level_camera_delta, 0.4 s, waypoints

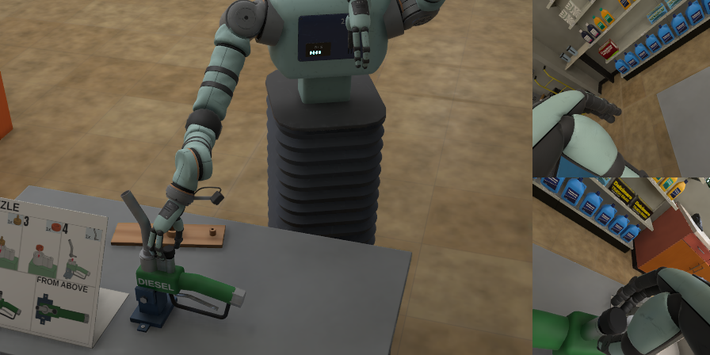R -230 1063 1338, 0 100 0, -71 0 -70, 34, tips 10 16 104, 21 63 106, 5 63 106. L 186 679 1529, 0 100 0, -11 0 99, 81, tips 13 10 103, 18 -89 104, 3 -90 105. Base. Camera 1262, -1 55 84, 100 1 0

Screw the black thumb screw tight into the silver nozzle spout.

R500495499500500500506t503495500i500505500m500505500 L500500500 B500500500
